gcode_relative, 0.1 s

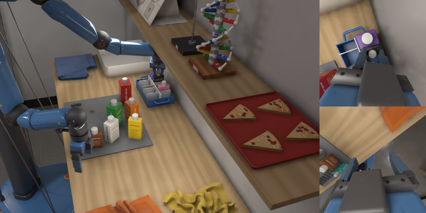R 439 -299 195, 0 0 -100, 0 -100 0, 94. L 586 566 136, -1 46 -89, 100 2 0, 36. Base. Camera 869 -1129 1133, -12 80 -59, 98 18 4

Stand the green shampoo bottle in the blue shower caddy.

T2 G91 G1 X-0.7 Y0.0 Z7.7
